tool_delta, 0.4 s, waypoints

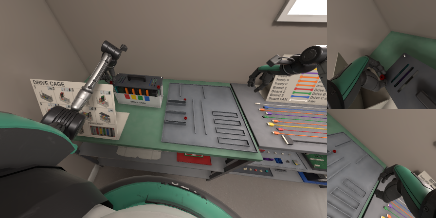R 433 337 418, 1 100 -1, 2 1 100, 28, tips 15 25 124, 24 68 125, 7 68 125, -10 40 66, -21 39 60. L -314 389 543, -1 100 0, 92 1 -40, 14, tips 15 -30 125, 24 -58 125, 7 -59 126, -10 -40 66, -21 -39 60. Base. Head 17 49. Camera 572, -1 77 64, 100 1 0

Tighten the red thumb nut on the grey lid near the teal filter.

R501499499500500500499t500500500i500499500m500500500r500500500l500500500 L500503500500499601495t500497500i500507500m500500499l500500500 B500500500 E500499
